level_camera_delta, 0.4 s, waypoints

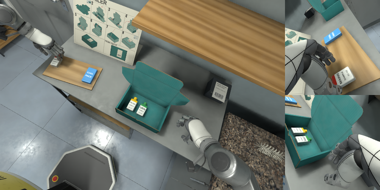R 241 573 89, -1 100 9, -14 -9 99, 34, tips 14 25 134, 25 76 135, 7 76 135, -12 76 131. L -430 663 503, 0 100 0, -98 0 21, 63, tips 12 -11 134, 25 -90 136, 7 -90 136, -11 -91 132. Base. Camera 738, 11 91 40, 99 -12 0

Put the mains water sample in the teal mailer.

R500500500500500500501t499500500i500500500m500500500r500500500 L498544499500500500484t502492501i500508500m500510500r500509500 B500500500
